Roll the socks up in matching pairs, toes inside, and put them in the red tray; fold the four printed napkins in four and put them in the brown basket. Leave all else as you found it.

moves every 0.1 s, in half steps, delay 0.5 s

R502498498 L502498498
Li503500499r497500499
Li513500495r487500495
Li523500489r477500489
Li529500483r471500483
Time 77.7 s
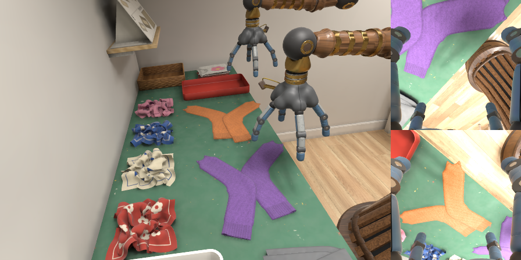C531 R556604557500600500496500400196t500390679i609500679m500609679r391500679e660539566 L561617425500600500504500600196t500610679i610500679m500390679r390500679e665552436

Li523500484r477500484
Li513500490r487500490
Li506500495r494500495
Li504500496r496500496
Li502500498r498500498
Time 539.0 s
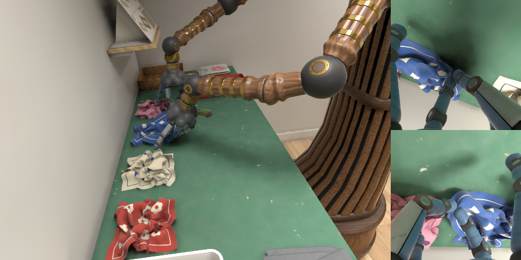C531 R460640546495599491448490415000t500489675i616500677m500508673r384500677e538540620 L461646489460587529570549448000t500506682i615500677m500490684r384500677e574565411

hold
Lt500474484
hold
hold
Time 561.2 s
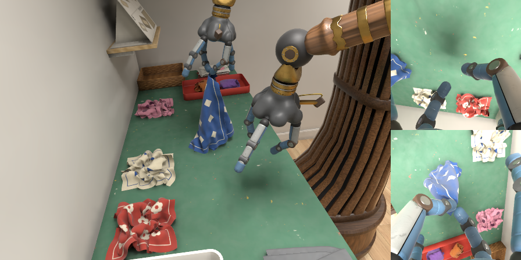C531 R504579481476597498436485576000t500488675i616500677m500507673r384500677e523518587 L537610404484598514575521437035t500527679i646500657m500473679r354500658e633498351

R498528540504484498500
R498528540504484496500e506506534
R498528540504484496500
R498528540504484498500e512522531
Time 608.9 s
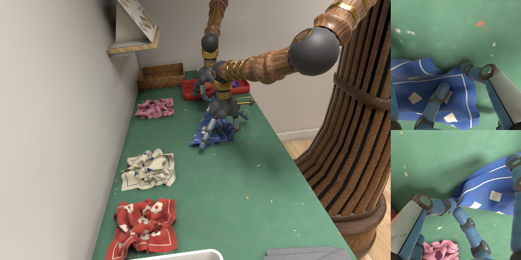C531 R503641551493600500428495431000t500488676i616500677m500506672r384500677e540524638 L516654488501600499569499427036t500524685i645500658m501468679r354500658e563546404

Lt500506504
Lt500509505
Lt500506504
L504502500
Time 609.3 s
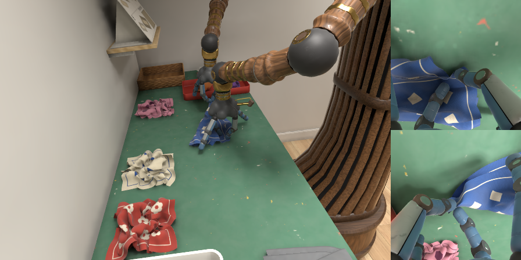C531 R503641551493600500428495431000t500488676i616500677m500506672r384500677e540524639 L515655489500600500568500427012t500503675i645500658m501471677r354500658e563547404

hold
hold
hold
hold
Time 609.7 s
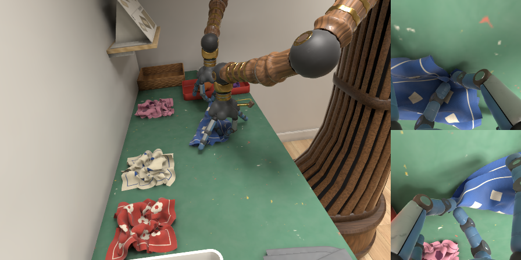C531 R503641551493600500428495431000t500488676i616500677m500506672r384500677e540524639 L515655489498600501568502427015t500506676i645500658m501471677r354500658e564548403

hold
hold
hold
hold
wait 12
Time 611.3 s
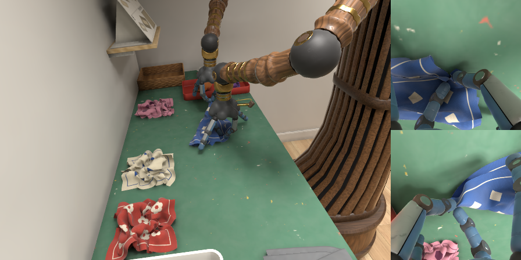C531 R503641551493600500428495431000t500487676i616500677m500506672r384500677e540524639 L515655489498600501568502427015t500506677i645500658m501471678r354500658e564547403

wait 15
L504502500
hold
L502500500
L502500502498500498500
L502498502
hold
hold
hold
hold
hold
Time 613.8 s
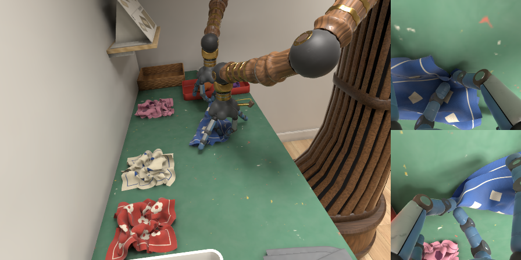C531 R503641551493600500428495431000t500487676i616500677m500506672r384500677e540524639 L515655489499600501568501427016t500506677i645500658m501471678r354500658e564547404

hold
hold
hold
hold
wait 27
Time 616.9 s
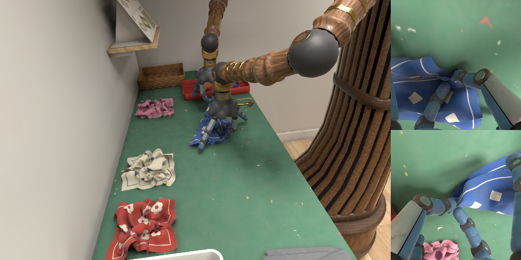C531 R503641551493600500428495431000t500487676i616500677m500506672r384500677e540524639 L515655489499600500568501427018t500508678i645500658m500470678r354500658e564547404

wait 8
Lt500500499m500501501
Lt500493495m500505500
Lm500508498
Lm500509497
Lm500510496
Lm500509497
Lm500508497
Lm500509496
Lm500509496
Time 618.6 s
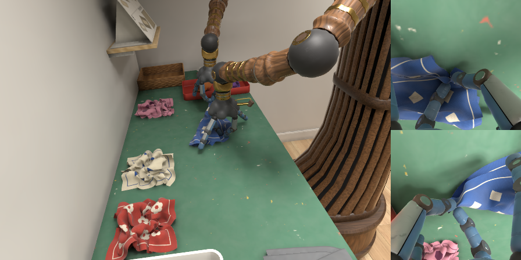C531 R503641551493600500428495431000t500487676i616500677m500506672r384500677e540524639 L515655489499600500568501427007t500502674i645500658m500475678r354500658e564547404

Lm500509495
Lm500509495
Lm500510495
hold
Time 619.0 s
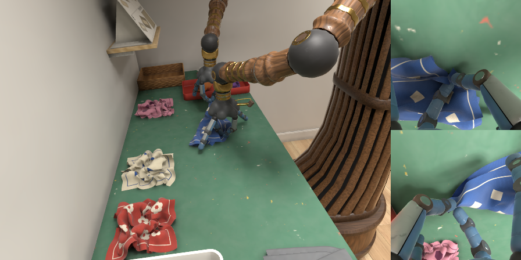C531 R503641551493600500428495431000t500487676i616500677m500506672r384500677e540524639 L515655489499600500568501427000t500503674i645500658m500483676r354500658e564547404

hold
Lm500510494
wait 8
L502492500
L502484500e492488498
L502482500
L502484498
L502484498
L502484500
L502484502
L502482500
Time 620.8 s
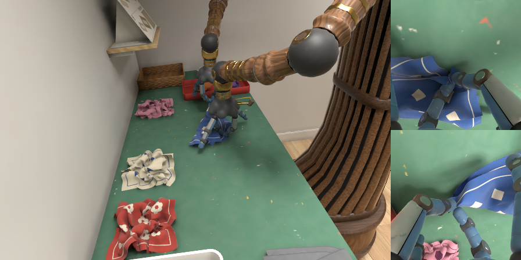C531 R503641551493600500428495431000t500487676i616500677m500506672r384500677e540524639 L515653489499600500568501427000t500503675i645500658m500484676r354500658e563545403

L502482500
L502484500
L502484500
L502484500
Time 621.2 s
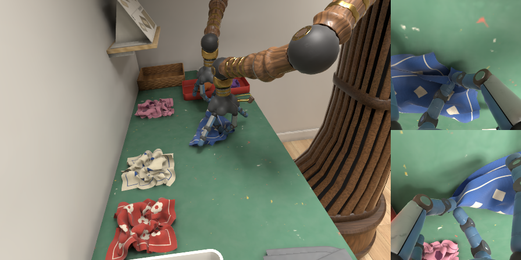C531 R503641551493600500428495431000t500487676i616500677m500506672r384500677e540524639 L515650489499600501568501427000t500503675i645500658m500484676r354500658e563544402

hold
hold
hold
L502498500
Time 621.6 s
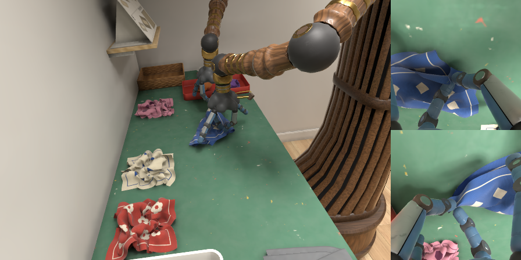C531 R503641551493600500428495431000t500487676i616500677m500506672r384500677e540524639 L515646489499600500568501427000t500503675i645500658m500484676r354500658e562543401

hold
hold
hold
hold
hold
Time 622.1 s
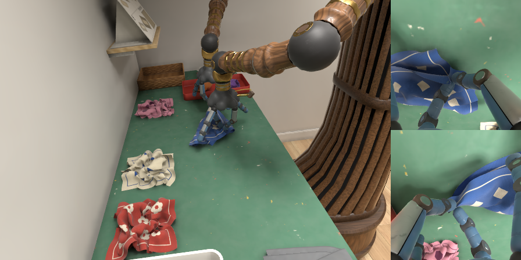C531 R503641551493600500428495431000t500487676i616500677m500506672r384500677e540524639 L515645489499600500568501427000t500503675i645500658m500484675r354500658e562542401

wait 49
R510488499498496500500 L502484498502498502500
R518476499498490500500 L504470494
R520472501498488498500 L505464492502500502500
R520472501498488498500 L504464494502500504500e503482484
R518474501498486498500 L504464496504498504500e503482484
R518474499496486498500 L504466494
R520474499496488498500 L504466494502498502500
R520470501498490498500e498476508 L506464494504500502500
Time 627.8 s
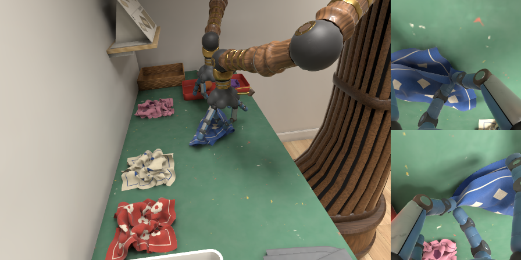C531 R505638551494600498431494427000t500487676i616500677m500506672r384500677e541521641 L515641488498600501569502428000t500503675i645500658m500484675r354500658e563540398

R522460499498492500500 L513456491504500504500
R524450497496496502500 L521446491504502504500
R526444496494498502500 L528442492504502504500
R526442496494498502500 L528442492504502504500e516476471
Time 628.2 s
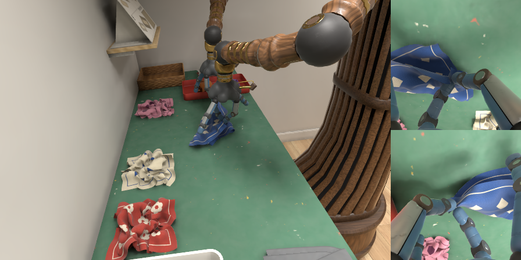C531 R509632550495600495439493421000t500487676i616500677m500506672r384500677e542517645 L515633487496600504570505428000t500503675i645500658m500484675r354500658e565537394

R526442496494498504500e507470520 L526444492504502504500e516472471
R524444495494498504500e509468519 L524444493504502504500e516474471
R524444495494496502500 L523444491504502504500e518476473
R526444496494496502500 L526444492504504504500e518478475
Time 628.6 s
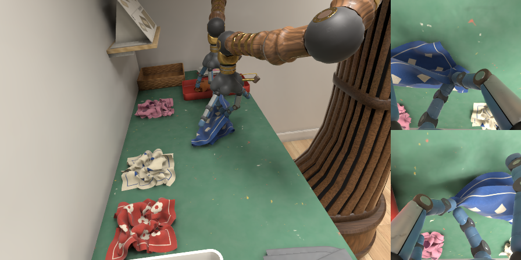C531 R514623550494600492443491418000t500487676i616500677m500506672r384500677e543511649 L518623486493600507569510428000t500503675i645500658m500484675r354500658e569533388

R524448499494498502500 L524450495504502504500e517480479
R522452501496500502500 L522454499504500502500
R520456503 L520454503502500502500
R520456503498500500500 L520454503502500502500
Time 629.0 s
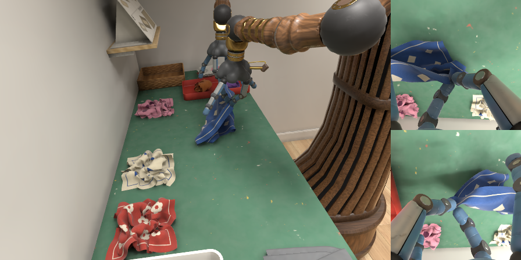C531 R519610549491599488445485418000t500487676i616500677m500506672r384500677e546505654 L524610484490599511567515428000t500503675i645500658m500484675r354500658e573527381

R520454503496500500500 L520454501504500502500
R520454503496500502500 L522456501
R522456503496500502500e511474511 L522454501502500502500
R522454503496500502500 L522454501502500502500
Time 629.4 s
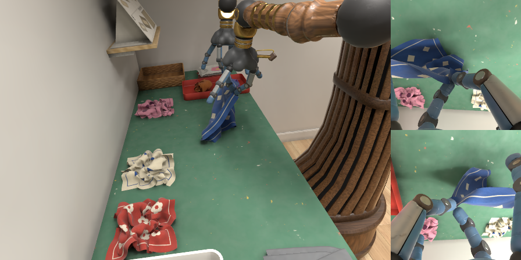C531 R523599548489598484446481418000t500487676i616500677m500506672r384500677e548499658 L528599483487598514566519428000t500503675i645500658m500484675r354500658e576523377

R520454503 L520454503502500504500
R520454503498500502500 L520456503502500502500e503478488
R520456503496500502500 L520456501504500502500e505474490
R520458501 L520458501e505480490
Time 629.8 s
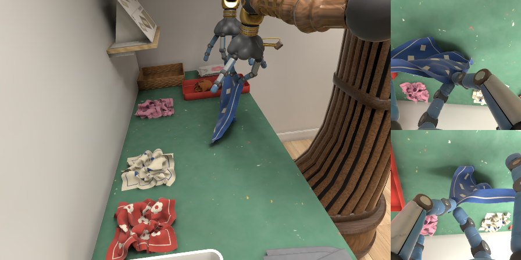C531 R527589549488598482446478418000t500487676i616500677m500506672r384500677e552494662 L532589483485598516566522428000t500503675i646500658m500484675r354500658e579519374

R514474501498500500500 L514474501
L504492500
hold
hold
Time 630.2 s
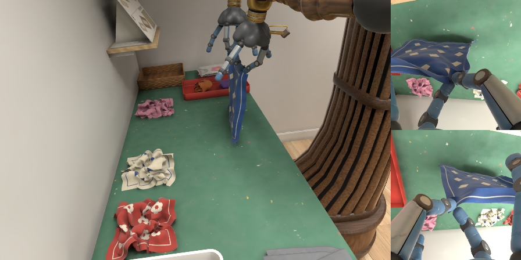C531 R532579549486597480447476419000t500487676i616500677m500506672r384500677e555488665 L536579484483597518566524429000t500503675i646500658m500484675r354500658e580515372

hold
hold
hold
hold
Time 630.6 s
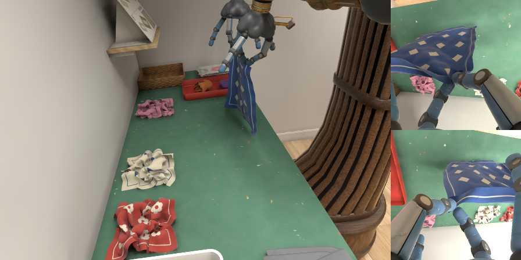C531 R534575550486597479447474419000t500487676i616500677m500506672r384500677e556487666 L538575484483597519565525429000t500503675i646500658m500484675r354500658e580513371

hold
hold
R502498500
hold
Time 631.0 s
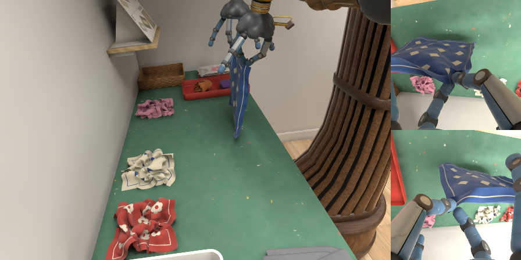C531 R533575549486597479447474419000t500487676i616500677m500506672r384500677e556487666 L538575484483597519565525429000t500503675i646500658m500484675r354500658e580513371

hold
L504498500500500502500
hold
hold
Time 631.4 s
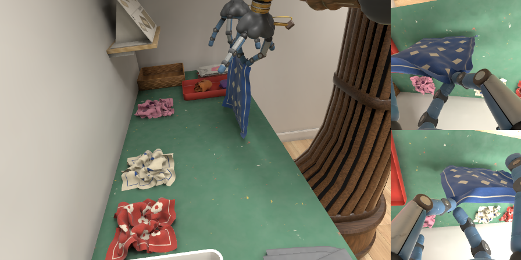C531 R533575550486597479447474419000t500487676i616500677m500506672r384500677e556487666 L538575484483597519565525429000t500503675i646500658m500484675r354500658e580513371

hold
hold
hold
hold
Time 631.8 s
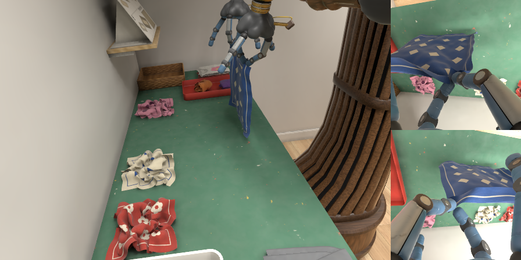C531 R533575549486597479447474419000t500487676i616500677m500506672r384500677e556487666 L538575484482597519565526429000t500503675i646500658m500484675r354500658e581513371

hold
hold
hold
hold
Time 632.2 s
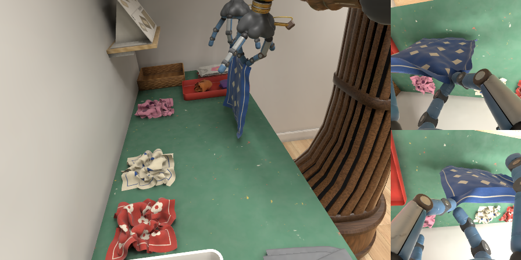C531 R533575549486597479447474419000t500487676i616500677m500506672r384500677e556487666 L538575484482597519565526429000t500503675i646500658m500484675r354500658e581513371

hold
hold
hold
hold
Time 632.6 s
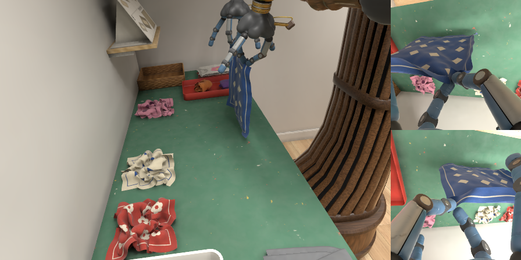C531 R533575549486597479447474419000t500487676i616500677m500506672r384500677e556487666 L538575484482597519565526429000t500503675i646500658m500484675r354500658e581513371

hold
hold
hold
hold
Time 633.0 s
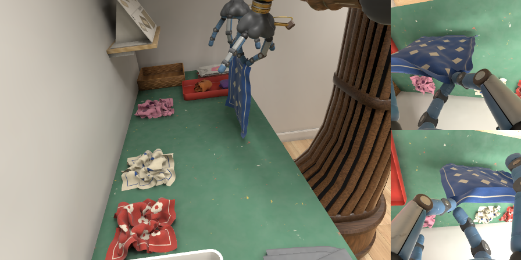C531 R533575549486597479447474419000t500487676i616500677m500506672r384500677e556487666 L538575484482597519565526429000t500503675i646500658m500484675r354500658e581513371

hold
hold
hold
hold
